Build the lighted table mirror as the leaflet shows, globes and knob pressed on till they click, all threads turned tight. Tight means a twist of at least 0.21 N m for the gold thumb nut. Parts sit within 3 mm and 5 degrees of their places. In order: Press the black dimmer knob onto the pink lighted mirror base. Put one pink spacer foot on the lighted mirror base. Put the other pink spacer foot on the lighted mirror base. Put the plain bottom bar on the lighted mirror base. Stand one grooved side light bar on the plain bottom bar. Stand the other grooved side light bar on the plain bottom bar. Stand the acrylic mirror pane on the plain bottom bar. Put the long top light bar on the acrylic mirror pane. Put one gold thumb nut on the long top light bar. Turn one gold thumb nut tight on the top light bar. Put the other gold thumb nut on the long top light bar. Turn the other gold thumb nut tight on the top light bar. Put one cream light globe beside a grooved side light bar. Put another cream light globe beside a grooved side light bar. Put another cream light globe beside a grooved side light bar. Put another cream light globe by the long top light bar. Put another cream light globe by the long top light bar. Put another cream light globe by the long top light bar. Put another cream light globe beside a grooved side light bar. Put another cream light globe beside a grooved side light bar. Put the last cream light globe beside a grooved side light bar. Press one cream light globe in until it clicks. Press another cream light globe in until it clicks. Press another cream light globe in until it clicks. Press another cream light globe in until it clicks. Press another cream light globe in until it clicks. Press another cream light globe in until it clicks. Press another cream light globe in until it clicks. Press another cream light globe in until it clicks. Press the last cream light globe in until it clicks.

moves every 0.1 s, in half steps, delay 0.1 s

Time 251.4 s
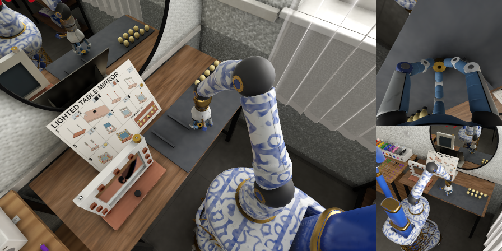C559 R513714380500600502408499540022t500481645i516509646m484509645e537588336

Rt500515493
Ri481489489m519490489
Ri480489488m520489488
Rt500515493i480488488
R500490500t500516492i479488487m521489487
R498478499
R495462496498496499500
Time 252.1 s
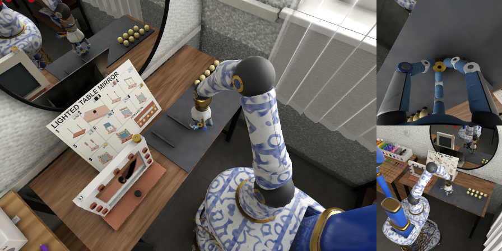C559 R513713380500600502408499540021t500482645i516509645m484509645e538587334

R491450495497492497500
R476434482494476495500
R461420466491460489500
R450408448488444484500
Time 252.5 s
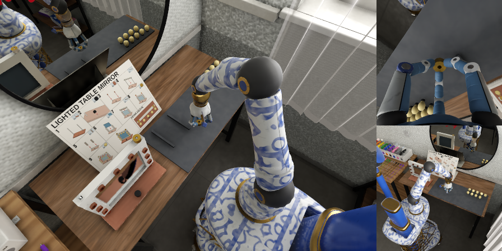C559 R510701377503600499404503529021t500482645i516509645m484509645e539583327

R445402435485432481500
R446398428484428478500
R447396427484426478500
R447394424486426480500
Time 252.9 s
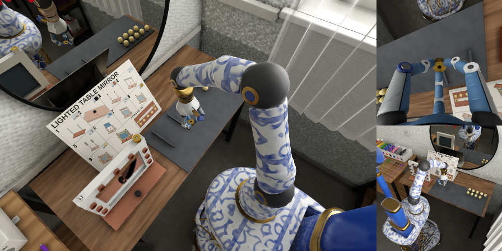C559 R501684366517599495402516488021t500482645i516509645m484509645e538579320

R447394424488426484500
R448396420489426488500
R449400418489426491500
R451404414490424494500
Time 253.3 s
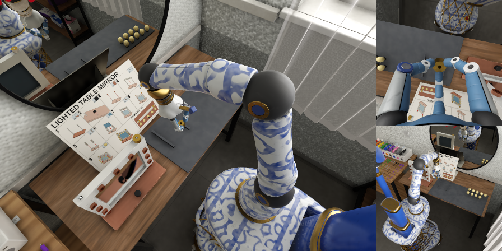C559 R489659348531595502429524434021t500482645i516509645m484509645e537575309

R448408411490422496500
R442416406489422498500
R434426405486422498500
R423440406482422500500
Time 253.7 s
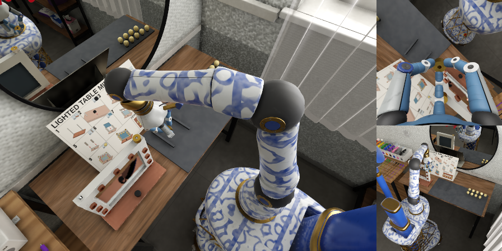C559 R480642332530595512469522408021t500482645i516509645m484509645e537574303

R412456406479424503500
R404474410478430504500
R397488412476434506500
R391500418478440507500
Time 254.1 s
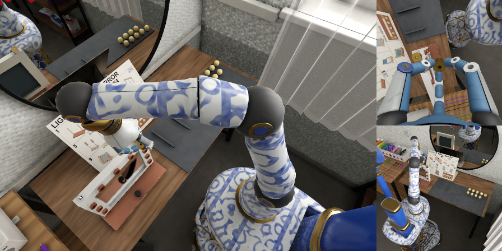C559 R462632313523596514521509403021t500482645i516509645m484509645e528577303

R389508421478444510500
R389516421480446514500
R392522420483450517500i479487487m521490488
R401526428486458519500
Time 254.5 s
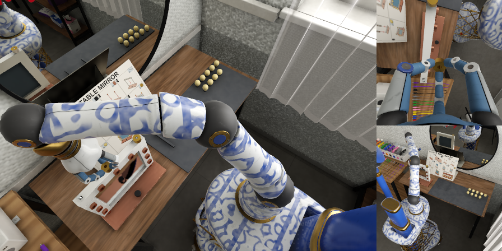C559 R439633296512599507559498419021t500482645i516509645m484509645e509589302

R413532439488464519500
R439534460492476515500
R466534478496488510500
R485522492
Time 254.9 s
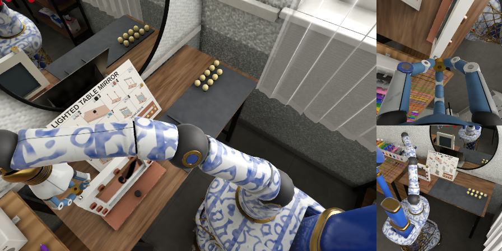C559 R420639282500600501579501438021t500482645i517509645m485509645e497600296

R496510499
R497502500499500502500
hold
R500500500
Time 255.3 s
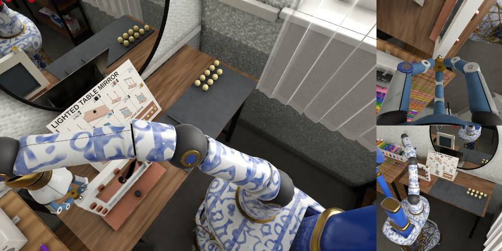C559 R419642282498600501579502439021t500482645i517509645m485509645e497600296

R501508498
R501516498502500501500
R501518498
R500514497
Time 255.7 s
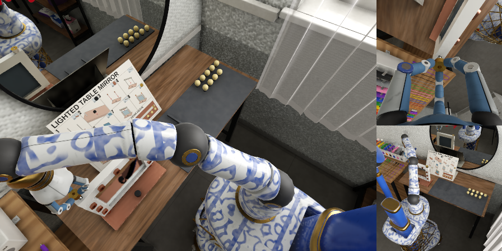C559 R419644282498600501579503439021t500482645i517509645m485509645e498599297

R498512499500510500500
R500510500500522500500
R500510500500548500500
R500510500500576500500
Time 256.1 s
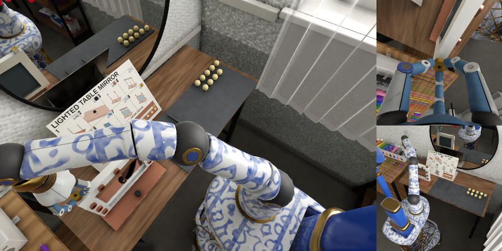C559 R419646282498600501575503434021t500482645i517509645m485509645e498599298

R500510500500602500500
R500508500500616500500
R500504503500622500500
R500502503500622500500
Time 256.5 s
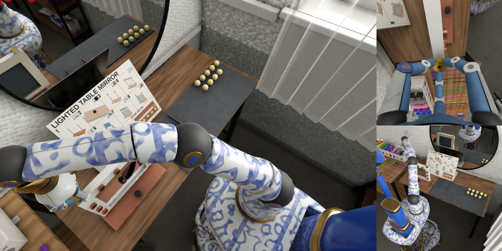C559 R419649282498600502506502400021t500482645i517509645m485509645e499597295

R500500503500624500500
R500500500500624500500
R500500500500624500500e501498493
R500500500500624500500
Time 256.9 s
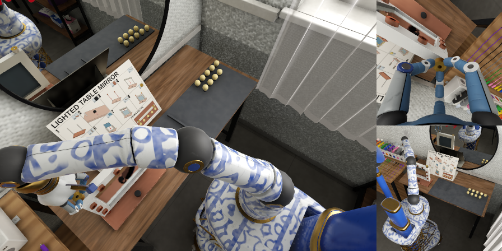C559 R419649282498600502434500424021t500482645i517508646m486510645e500596292

R502500501500624500500
R500500500500624500500i477489486m519489488
R500500500500624500500
R500500500500624500500
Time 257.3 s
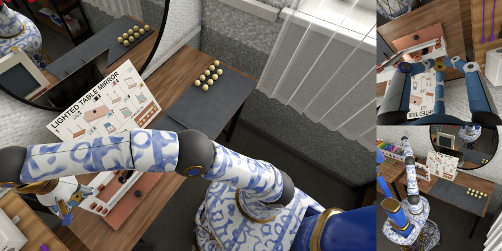C559 R419649282499600502401499515021t500482645i517508645m485509645e500596290

R500500500500622500500
R500500500500622500500
R500500500500624500500
R498500499500624500500
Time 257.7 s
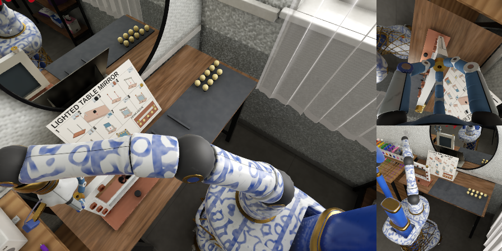C559 R420649282499600501449499586020t500482645i517508645m485509645e500595287

R498500499500624500500
R498500499500624500500
R499500502500624500500
R499500502500624500500
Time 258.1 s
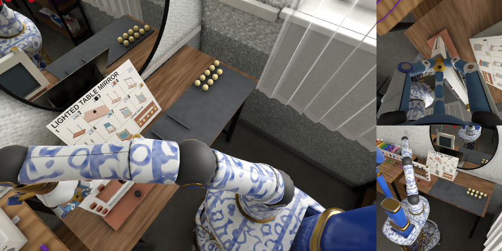C559 R420649281499600500524500597021t500482645i517509645m485509645e500595284

R497500500500624500500
R497500500500620500500
R500500500500582500500
R500500500500536500500
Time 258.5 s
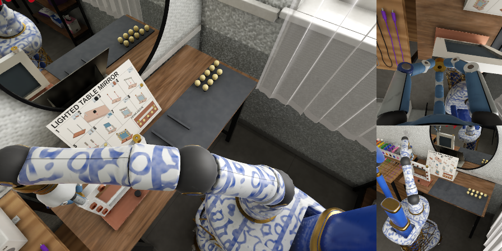C559 R419649281498600500590502543021t500482645i516509645m485509645e501595281

hold
hold
R500500500500496500500t501514493i481490489m517490490
R500500500501486498500t500506497i492496496m507496496
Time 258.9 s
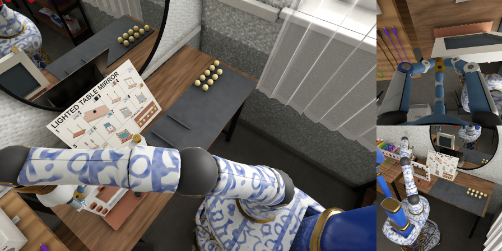C559 R419649281498600500596502528021t500482645i516509645m485509645e501595280

R500500500501450498500t500499500i501500500m500501500
R500500500500410500500t500499500i501500500m500501500
R502500501499386502500t500498500i502500500m499501500
R502502501499380502500t500498500i502500500m499501500
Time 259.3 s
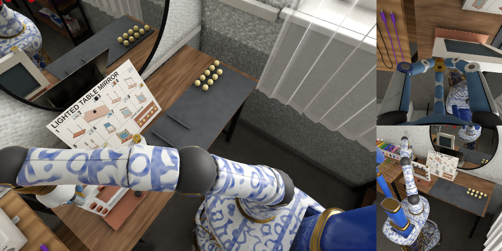C559 R419649281498600500581501559024t500481645i518511646m483510646e501595281

R502500501500378500500t500495500i504501500m497503500
R502500501502376501500t500494500i505502500m495504500
R502500501500376503500t500495501m495503501
R502498501499376502500t500497501i503502501
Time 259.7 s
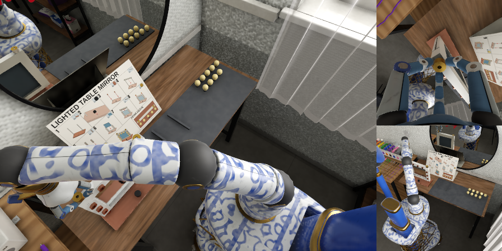C559 R420649282498600501496499600034t500475645i522512646m479512646e501594285

R499498502500378500500t500498501
R499500502500378500500m499501500
R500500500500378500500
R502500501500376500500
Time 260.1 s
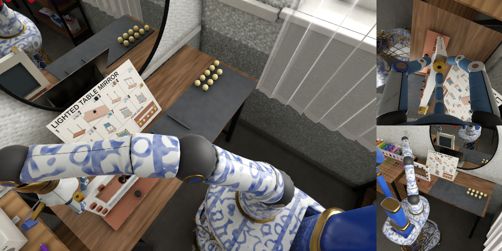C559 R420649282498600500420498560039t500473646i524513647m477514646e500595289

R500500500500376503500
R499500502500378503500
R500498500500378500500
R500500500500378500500
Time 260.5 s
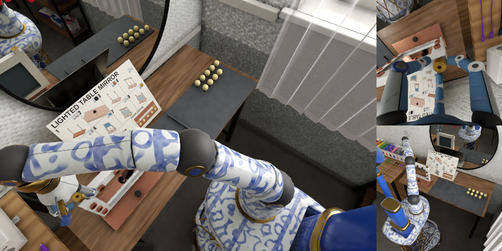C559 R420649282498600500403498476039t500473646i524514647m476514646e500596292

R497500500500378500500
R499500502502376501500
R500500500502376501500
R501500498499378502500
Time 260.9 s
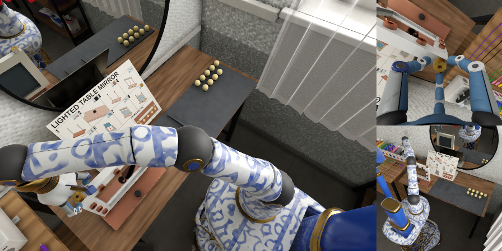C559 R419649282498600501457500410039t500473647i524514647m476514646e499597295

R501498498499378502500
R500500500502378501500
R500500500502376501500
R500500500500376500500t500503500i497499500m502499500e493512520
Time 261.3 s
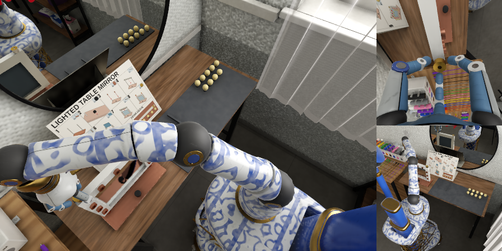C559 R419649282498600501532501405039t500473647i524514647m476514646e499598297

R500500500499378502500t500508500i495498500m507496500
R501500498499378502500t500505500m508495500
R501500498502378501500t500505500i495497500m504497500
R501500498502386501500t500504500i495497500m504497500
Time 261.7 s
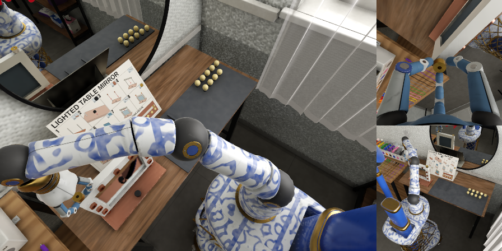C559 R419649282498600500594502465029t500478647i521512647m481511647e498599301

R500498500499426502500t500501500i499499500m501499500
R500498500499470502500t500506497i491495495m510495495
R500500500t500513494i484490490m518490490
Rt500512494m517491490
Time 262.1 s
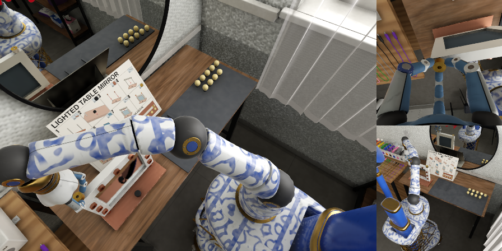C559 R419649281498600501598502520023t500481646i517511646m483509646e498600302

R500498500500510500500m517491491
R500498500500550500500t500511494i485490491
R500498500500594497500t500512494i484490491m517490490
R499498502500618497500t500513494i482490490m518489489
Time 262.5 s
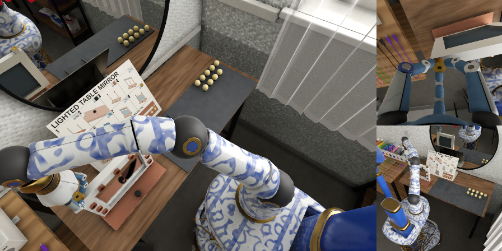C559 R419649281498600501600502497021t500482645i517510646m484509646e498600301

R499498502501622498500t500515493i480489488m520488488
R499498502500622500500t500516492i478488487m521486486
R500498503500624500500
R502498501500624500500
